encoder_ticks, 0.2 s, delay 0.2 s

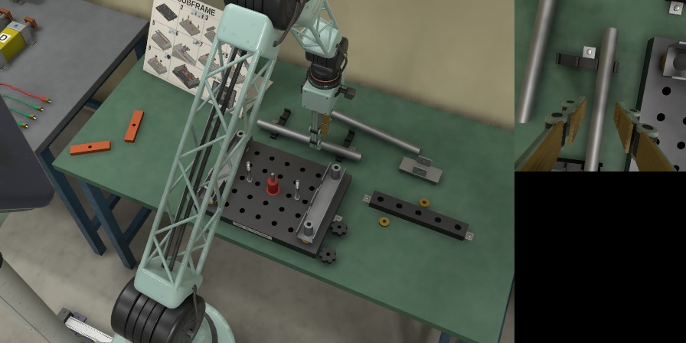R joints 23 41 107 0 33 -94, 719 -292 65, -1 0 -100, -95 32 1, 51. Torso joints 92. Base. Camera -335 -282 1368, 57 10 -82, 12 -99 -4
2308,2519,3260,2044,2418,982,51,92,0,0,2048

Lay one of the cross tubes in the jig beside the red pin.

2308,2537,3270,2043,2384,982,51,92,0,0,2048
